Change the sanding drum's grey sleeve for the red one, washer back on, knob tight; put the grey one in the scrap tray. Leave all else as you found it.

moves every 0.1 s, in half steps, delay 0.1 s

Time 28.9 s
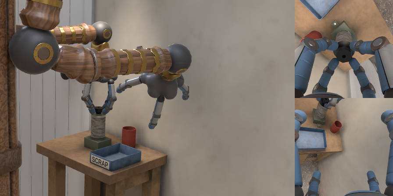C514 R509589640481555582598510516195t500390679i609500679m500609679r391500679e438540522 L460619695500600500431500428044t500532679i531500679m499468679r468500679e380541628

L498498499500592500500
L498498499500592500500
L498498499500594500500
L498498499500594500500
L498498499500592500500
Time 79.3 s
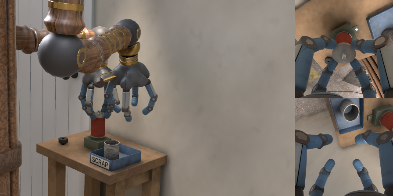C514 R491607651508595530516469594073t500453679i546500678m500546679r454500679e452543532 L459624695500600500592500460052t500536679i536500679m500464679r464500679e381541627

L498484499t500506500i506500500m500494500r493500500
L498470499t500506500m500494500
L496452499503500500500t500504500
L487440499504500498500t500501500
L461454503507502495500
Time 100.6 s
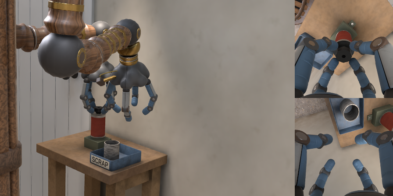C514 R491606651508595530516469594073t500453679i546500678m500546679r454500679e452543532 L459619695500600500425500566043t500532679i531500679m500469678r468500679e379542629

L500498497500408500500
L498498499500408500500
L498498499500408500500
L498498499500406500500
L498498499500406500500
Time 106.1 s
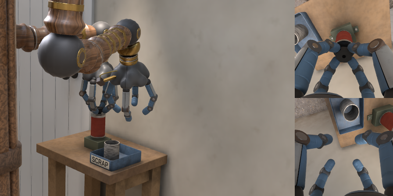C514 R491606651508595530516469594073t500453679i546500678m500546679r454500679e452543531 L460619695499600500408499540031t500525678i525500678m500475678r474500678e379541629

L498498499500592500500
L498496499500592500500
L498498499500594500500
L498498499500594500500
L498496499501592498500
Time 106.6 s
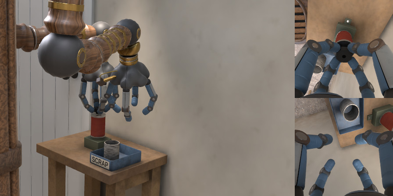C514 R491606651508595530516469594073t500453679i546500678m500546679r454500679e452543532 L459619695499600500475500597031t500525678i525500678m500475678r474500678e379541629

L498498499501592498500
L498498499500594500500
L498498499500590500500
L498498499500556500500
L498496499500520500500
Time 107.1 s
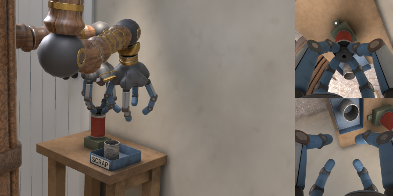C514 R491607651508595530516469594073t500453679i546500678m500546679r454500679e452543532 L459619695500600500556500583031t500525678i525500678m500475678r474500678e378541629

Lt500488494i480501490m500519490r519500490
Lt500491495i484501492m500515492r514500492
hold
hold
Lt500490495r515500493
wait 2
L500496500500498500500t500494497i491500496m500508496r508500496
L500496500500494500500t500499500i499500500m500501500r501500500
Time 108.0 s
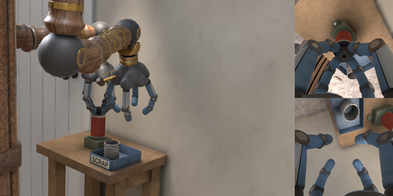C514 R491607651508595530516469594073t500453679i546500678m500546679r454500679e452543532 L459619695500600500559500581032t500526678i525500678m500475678r474500678e378541629

L498496499501488498500t500501500i501500500m500499500r499500500
L498496499501480498500t500502500i501500500m500499500r499501500
L500498497500462500500t500502499i502500499m500499499r498501499
L500498497500442500500t500503499i503500499m500498499r498501499
L500500497500428500500t500502500
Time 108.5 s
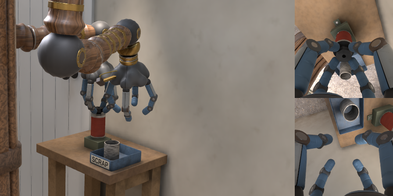C514 R491606651508595530516469594073t500453679i546500678m500546679r454500679e452543532 L459619695500600501538499593037t500528678i527500678m501472678r471500678e378541629

L498500499500420500500r499500500
L498498499500414500500i502500500m499498500
L500498497500410500500t500501501i502500501r499500501
L500498497500408500500i502500501m500498501
L500498497500406500500t500501501m500499501r499500501
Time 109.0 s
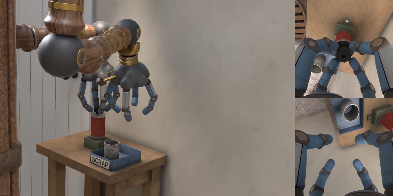C514 R491607651508595530516469594073t500453679i546500678m500546679r454500679e452543532 L459619695500600501458499591042t500531678i531500678m500469678r469500678e379541629

L498498499500406500500t500501500
L498500499500408500500
L500500497498408499500i501500500r499500500
L498498499498408499500
L498498499500408500500
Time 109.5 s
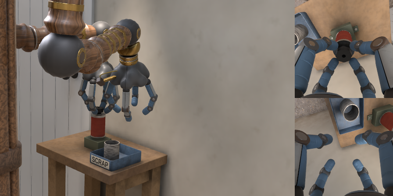C514 R491607651508595530516469594073t500453679i546500678m500546679r454500679e452543532 L460619695500600500403500523044t500532679i532500679m500468679r468500679e379541629

L500498497500406500500
L498498499500406500500
L498498499500408500500
L498498499500408500500
L498500499500408500500
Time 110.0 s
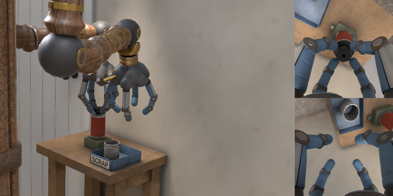C514 R491607651508595530516469594073t500453679i546500678m500546679r454500679e452543532 L460619695500600500421500438044t500532679i532500679m500468679r468500679e380541628

L498500499500408500500
L498498499500406500500
L500498497500406500500
L498498499500408500500
L498498499500408500500
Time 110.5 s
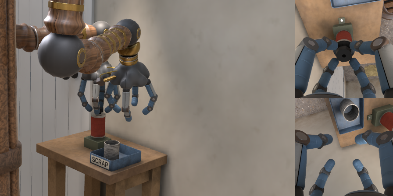C514 R491607651508595530516469594073t500453679i546500678m500546679r454500679e452543532 L460619695499600499500499400044t500532679i532500679m500468679r468500679e380541628

L498498499501408498500
L498498499501408498500
L498498496500408500500
L500498497500406500500
L498500499500406500500
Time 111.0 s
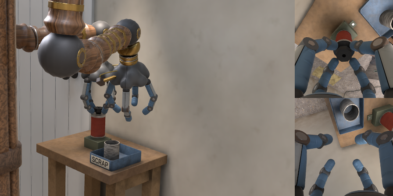C514 R491606651508595530516469594073t500453679i546500678m500546679r454500679e452543532 L459619695500600499578500438044t500532679i532500679m500468679r468500679e380541627

L498500499500408500500
L498498499500412500500
L500498497501418498500
L500498497501444498500
L498498499500476500500
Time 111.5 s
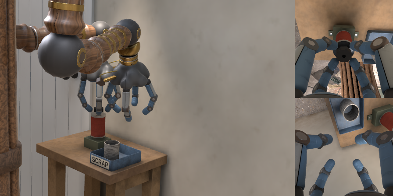C514 R491607651508595530516469594073t500453679i546500678m500546679r454500679e452543532 L460619695501600500599499515044t500532679i532500679m500468679r468500679e380542627

hold
hold
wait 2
L497500497
hold
L500500497
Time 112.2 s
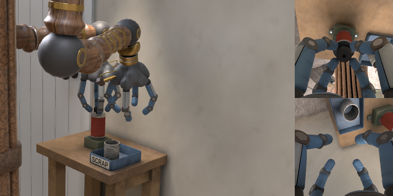C514 R491607651508595530516469594073t500453679i546500678m500546679r454500679e452543532 L459619695501600500598499521044t500532679i532500679m500468679r468500679e380542627

hold
hold
L498498499500504500500t500499500i499500500m500501500r502500500
L498498499500508500500t500495500i495500500m500505500r505500500
L498498499500512500500m500505500r505500500
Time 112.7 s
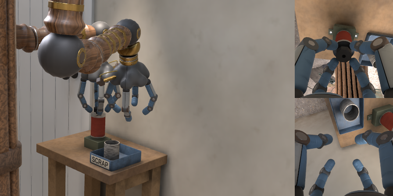C514 R491607651508595530516469594073t500453679i546500678m500546679r454500679e452543532 L460619695501600500598500519044t500532679i532500679m500468679r468500679e380542627

L498498499500518500500t500495500i495500500m500505500r506500500
L498500499500538500500t500498500i495500500m500506500r506500500
L498500499500560500500t500501500i495500500m500501500r501499500
L498500499500572500500t500496498i495500497m500506497r506499497
L498500499501578498500t500489495i487500493m501514492r515499492
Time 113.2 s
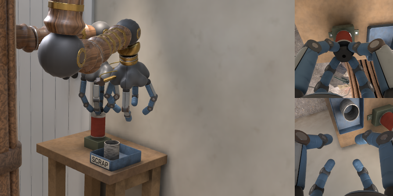C514 R491606651508595530516469594073t500453679i546500678m500546679r454500679e452543532 L459619695500600499599500488034t500528679i526500680m499474680r473501680e381541627

L500498497501586498500t500484492i479501488m501522488r523499487
L500498497500590500500t500484491i478501487m501523487r524499486
L498498499500592500500t500485492r523499487
L498496499500594500500i478501488
L498496499500594500500
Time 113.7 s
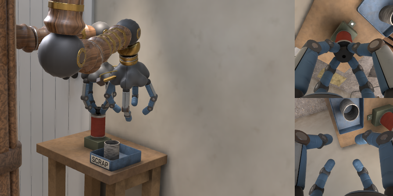C514 R491607651508595530516469594073t500453679i546500678m500546679r454500679e452543532 L460619695501600499558499419031t500525678i525500678m500475678r475501678e380542627

L498496499500592500500
L498496499500592500500
L498496499500594500500
L498496499500594500500
L498496499501592498500
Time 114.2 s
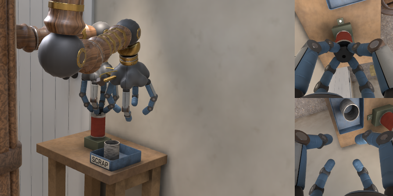C514 R491606651508595530516469594073t500453679i546500678m500546679r454500679e452543531 L460619695500600499472499404031t500525678i525500678m500475678r475501678e380541628

L498496499501592498500
L498496499502594501500
L498498499502594501500
L498498499500594500500i478502488e496498510
L498496499500592500500
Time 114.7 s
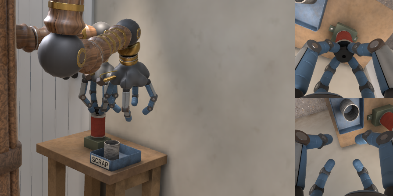C514 R491606651508595530516469594073t500453679i546500678m500546679r454500679e452543531 L460620695499600500407499462031t500525678i525500678m500475678r475501678e380541628

L498496499500592500500
L498496499500594500500
L498496499500594500500
L498496499500592500500
L498498499501592498500
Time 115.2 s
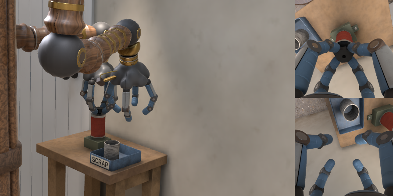C514 R491607651508595530516469594073t500453679i546500678m500546679r454500679e452543531 L460620695499600500413499550031t500525678i525500678m500475678r475500678e379541629

L498498499501594498500
L498496499500594500500
L498496499500592500500
L498498499500592500500
L498498499501594498500
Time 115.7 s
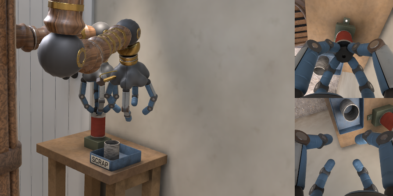C514 R491607651508595530516469594073t500453679i546500678m500546679r454500679e452543532 L460620695500600500485500599031t500525678i525500678m500475678r475500678e379541629

L498496499501590498500
L498496499500582500500
L498498499500556500500i478503488r523500488
L498498499500522500500
Li479503488m500521488r522500488
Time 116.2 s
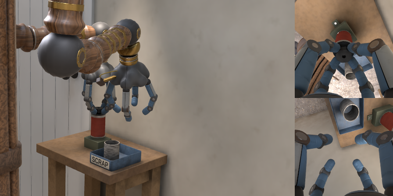C514 R491607651508595530516469594073t500453679i546500678m500546679r454500679e452543532 L460620695500600500558500582031t500525678i525500678m500475678r475500678e378541629

Lt500490495i485503492m500515492r516500492
Lt500491496i486503493m500514493r515500493
Lt500496498i494501497m500506497r507500497
L498498499500496500500t500500499i500499500m500501500r501500500
L498498499500490500500t500501500i501500500m500499500r499500500
L498498499500484500500t500501500i501500500m500499500r499500500
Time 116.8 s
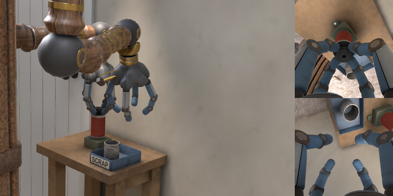C514 R491607651508595530516469594073t500453679i546500678m500546679r454500679e452543532 L459620695500600500557500582034t500527678i527500679m500474679r473500679e378541629

L498498499500468500500t500502499i502500499m500498499r498500499
L498498499502446501500t500503499i503500499m500497499r497501499
L500498497502428501500t500503500i503500500m499497499r497501499
L500498497500416500500t500501500
L498500499500410500500t500501501i502500501m500498501r498500500
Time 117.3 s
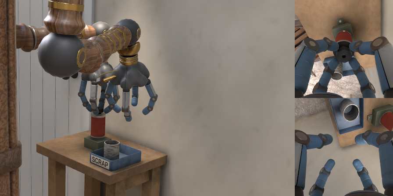C514 R491607651508595530516469594073t500453679i546500678m500546679r454500679e452543532 L459619695500600500512500599041t500530678i530500678m500470678r470501678e378541629

L500500497500408500500
L500498497500406500500t500501501
L498498499500406500500i501500500r500499500
L500498497500408500500
L498498499500408500500
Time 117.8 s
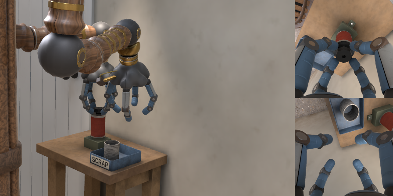C514 R491607651508595530516469594073t500453679i546500678m500546679r454500679e452543532 L459619695499600500430500571044t500532679i531500679m500468679r468500678e379541629

L498498499500408500500
L498500499500408500500
L500500497500408500500
L501498498500406500500
L500498500500406500500
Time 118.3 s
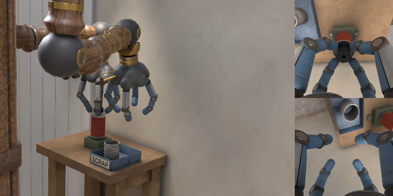C514 R491607651508595530516469594073t500453679i546500678m500546679r454500679e452543532 L460620695499600500401499489044t500532679i532500679m500468679r468500678e380541629

L498498499500408500500
L498498499500408500500
L498498499500408500500
L498498499500408500500
L498498499500406500500
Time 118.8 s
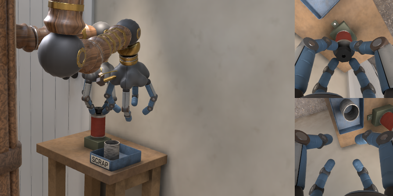C514 R491607651508595530516469594073t500453679i546500678m500546679r454500679e452543532 L459619695499600499447499415044t500532679i532500679m500468679r468500678e380541628

L500498497500406500500
L500498497501408498500
L498500499501408498500
L498500499500408500500
L497498497500408500500
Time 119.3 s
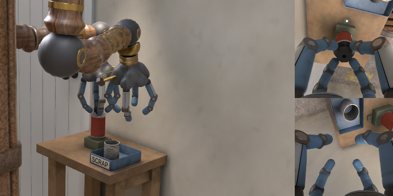C514 R491606651508595530516469594073t500453679i546500678m500546679r454500679e452543532 L460620695500600499534499406044t500532679i532500679m500468679r468500678e380541628

L498498499500406500500
L498498499500406500500
L500498497500408500500
L500500497500408500500
L498500499500408500500
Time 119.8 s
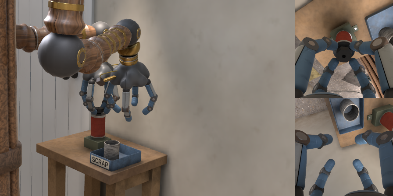C514 R491607651508595530516469594073t500453679i546500678m500546679r454500679e452543532 L460619695500600500595499468044t500532679i532500679m500468679r468500678e380541627

L498498499500408500500
L497498497500426500500
L497498497500464500500
hold
hold
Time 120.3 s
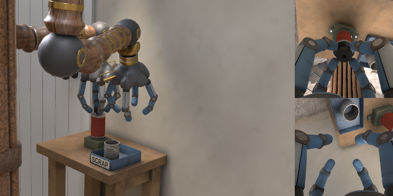C514 R491606651508595530516469594073t500453679i546500678m500546679r454500679e452543532 L459619695501600500596500529044t500532679i532500679m500468679r468500678e380541627

L501498498t500498500i498500500m500502500r501500500
Lt500495500i495500500m500505500r504500500
L500498497500502500500t500495500m500505500
Lt500495500i495500500m500505500r504500500
L498500499500502500500t500495500i495500500m500502500r504500500
L498500499500508500500t500500499i500499500m500501500r504500501
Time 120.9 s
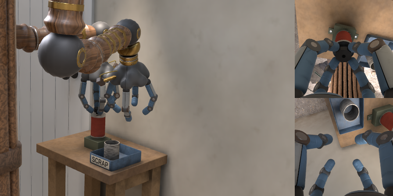C514 R491607651508595530516469594073t500453679i546500678m500546679r454500679e452543532 L460619695500600500596500527035t500527679i528500679m500472679r472500679e381541627

L500500497501526498500t500494497i493500496m500509496r506500497
L500500497501546498500t500484491i478501488m501524487r521500488
L498500499502564501500t500479489i470501483m501531482r527500483
L498498499502578501500t500477488i468501481m500533480r529500482
L498498499500586500500t500475486i465500478m500536477r532500479
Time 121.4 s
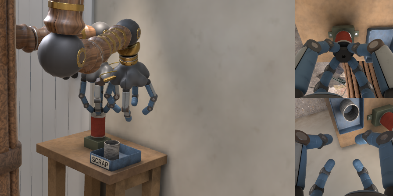C514 R491607651508595530516469594073t500453679i546500678m500546679r454500679e452543532 L460620695500600500600500494031t500525678i525500678m500474679r475500678e381541627

L498498499500590500500t500473484i462500475m500539474r536500476
L498498499500592500500m501539474
L498498499500594500500i463501475
L498498499500594500500
L500498500500592500500
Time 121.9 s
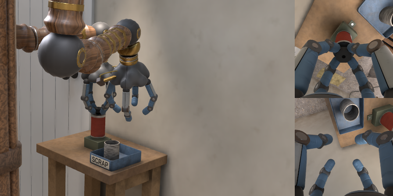C514 R491606651508595530516469594073t500453679i546500678m500546679r454500679e452543532 L460620695500600500560499420030t500524678i525500678m500475679r475500678e380541627

L500498500500592500500
L500498500500594500500
L500498500500594500500
L500498500500594500500
L500498500501592498500
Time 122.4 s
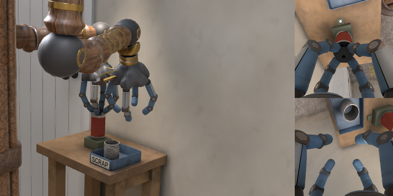C514 R491606651508595530516469594073t500453679i546500678m500546679r454500679e452543532 L460620695500600499474499403030t500524678i525500678m500475678r475500678e380541628

L500498500501592498500
L501498498502594501500
L501498498502594501500
L501498498500592500500e495500509
L501498498500592500500
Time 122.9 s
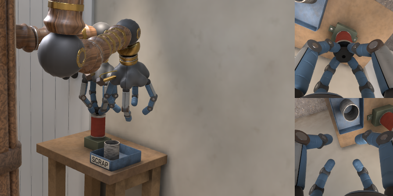C514 R491606651508595530516469594073t500453679i546500678m500546679r454500679e452543532 L459620695499600500408499461030t500524678i525500678m500475678r475500678e380541628

L501498498501594498500
L501498498501594498500
L501498498500590500500
L501498498500586500500
L501498498500582500500
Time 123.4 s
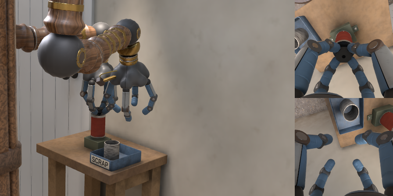C514 R491606651508595530516469594073t500453679i546500678m500546679r454500679e452543532 L459620695499600500412499547030t500524678i525500678m500475678r475500678e379541629

L500498497500578500500
L500498497501572498500
L501498498500562497500
L501498498500552500500i464503476m504539474r536497476
L501498498500546500500
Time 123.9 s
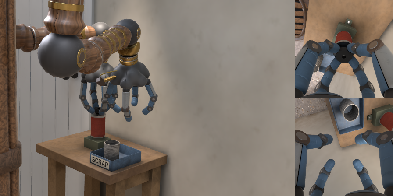C514 R491606651508595530516469594073t500453679i546500678m500546679r454500679e452543532 L459620695500600500463500593030t500524678i524497678m497474678r475503678e379542629

L501498498500542500500i464508476m509539474r536493476
L500496497500536500500i463510476m511538474r535490476
L500496497500530500500i463512475m513538474r535488476
L500496497500528500500i463513475m514538474r535486476
L500496497501520498500
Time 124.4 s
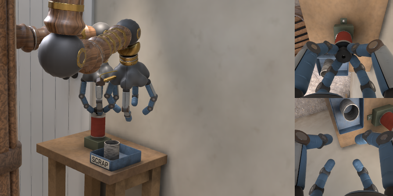C514 R491607651508595530516469594073t500453679i546500678m500546679r454500679e452543532 L460620695499600500498500600029t500524678i524494678m493475678r476507677e379541630

Li463515475m515539474r534484477
hold
Li462516474m516539473r534483476
hold
Lt499474484i463514475m517539474r534482477
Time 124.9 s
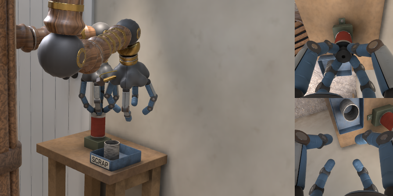C514 R491606651508595530516469594073t500453679i546500678m500546679r454500679e452543531 L460620695500600501505499600029t500524678i525497678m494475678r476506677e378542629

L500496497500504500500
hold
L498496496t499474484m516539473r533483476
hold
Lt499474484i462508474m516539472r532486477
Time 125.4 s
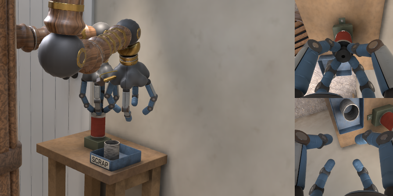C514 R491607651508595530516469594073t500453679i546500678m500546679r454500679e452543531 L460620695500600500505500600030t500524678i526502678m496475679r476501677e379541629

Lt499473483r531495479
Lt499481489i472503483m511529482r522497487
Lt500494497i491501496m503509496r507499497
Lt500501500i500501500m500499500r499500500
L497496497500502500500t500501500i501500500r499499500
Lt500501499m501498499r499499499
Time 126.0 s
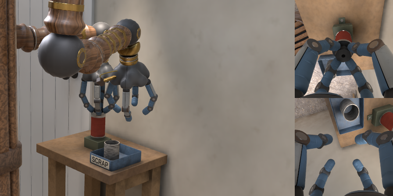C514 R491606651508595530516469594073t500453679i546500678m500546679r454500679e452543531 L460620695500600501505499600033t500526679i527503679m496474679r475495677e379541629

Lt500501499i502500499m501498499r499499499
L498494499t500506499i506500499m501494500r494501500
L498482499t500513500i511499500m502489501r485504501
L498468499t500516500i515498500m502485500r481505501
L497446497500498500500t500511500m502488500r487504501
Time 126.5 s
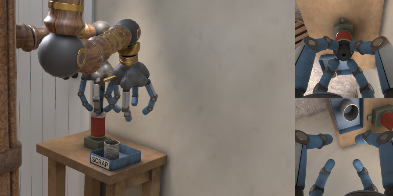C514 R491607651508595530516469594073t500453679i546500678m500546679r454500679e452543532 L460618695500600501506499600047t500534678i533502678m498467679r468496677e378542629

L489430498501494498500r494502501
L466424500507482495500
L440428499509468492500
L420442497512456489500
L406458498512450486500i500499500
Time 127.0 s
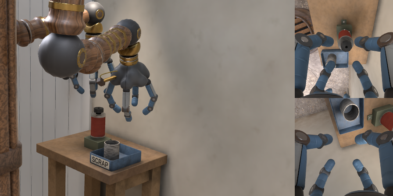C514 R491607651508595530516469594073t500453679i546500678m500546679r454500679e452543532 L453600695504600505492495600070t500545678i545501678m500455679r455500679e374543621

L402464497512448484500
L403464498512448484500
L412468501510452485500e480490414
L425474501509460487500
L448480499506472490500
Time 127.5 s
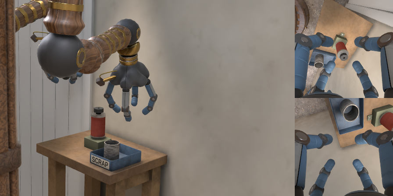C514 R491606651508595530516469594073t500453679i546500678m500546679r454500679e452543532 L428589696513597520446490584070t500545678i545500678m500455679r455500679e364542596

L469488497504482493500
L486496498
L496498499
hold
hold
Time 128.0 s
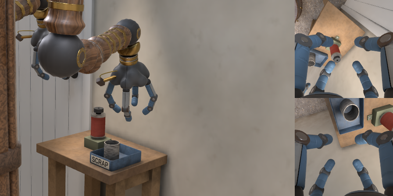C514 R491607651508595530516469594073t500453679i546500678m500546679r454500679e452543532 L420586696516595525433492574070t500545678i545500678m500455679r455500679e363541588

hold
hold
L500500497
L500502497
hold
hold
